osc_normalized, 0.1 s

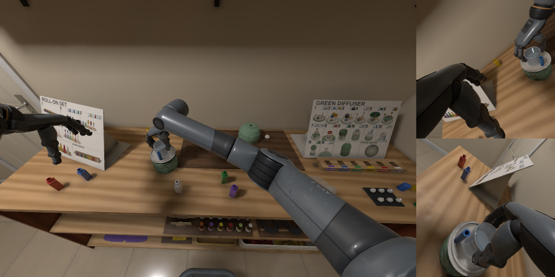R 576 232 135, -1 -1 -100, 26 96 -1, 54, tips 17 10 124, 27 81 124, 6 81 125, -14 43 57. L 427 428 291, -1 1 -100, -100 0 1, 96, tips 17 13 122, 29 -106 123, 6 -107 125, -18 -107 121. Base. Head 2 43. Camera 133 3 603, 73 2 -68, 3 -100 0

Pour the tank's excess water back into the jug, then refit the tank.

[0.000, 0.000, 0.000, 0.000, 0.000, 0.000, 0.18, 0.000, 0.000, 0.000, 0.000, 0.000, 0.000, 0.000, 0.000, 0.000, 0.000, 0.000, 0.000, 0.000, 0.000, 0.000, 0.000, 0.000, 0.000, -1.00, 0.000, 0.000, 0.000, 0.000, 0.000, 0.000, 0.000, 0.000, 0.000, 0.000, 0.000, 0.000, 0.000, 0.000, 0.000, 0.000, 0.000]
